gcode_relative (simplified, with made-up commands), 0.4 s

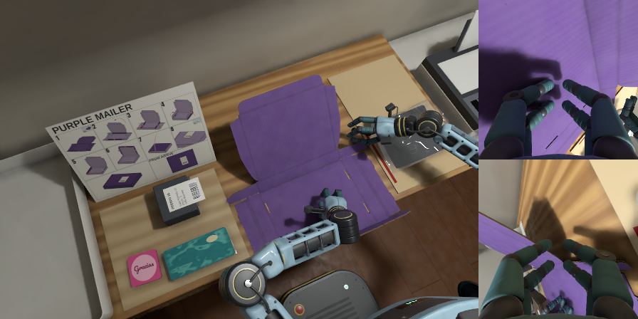R 620 -206 75, 47 64 -60, -36 -48 -80, 16, tips 18 -17 130, 19 15 129, -19 15 129, -19 -14 129. L 454 -33 23, 47 -27 -84, 72 -43 54, 12, tips 19 14 131, 19 -14 131, -19 -14 131, -19 14 131. Base. Camera 320 331 1030, 35 -14 -93, -39 -92 0

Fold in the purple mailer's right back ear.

T1 G91 G1 X3.4 Y-2.2 Z-1.7 A-2.9 B18.3 C-23.3 S5.8
T1 M100 (thumb) 0.0 1.7 0.2
T1 M100 (index) 0.0 -1.3 0.6
T1 M100 (middle) 0.0 -1.3 0.6
T1 M100 (ring) 0.0 1.2 0.5
T2 G91 G1 X0.0 Y0.0 Z0.0 A0.0 B0.0 C0.0 S44.2
T2 M100 (middle) 0.0 -1.4 -0.7
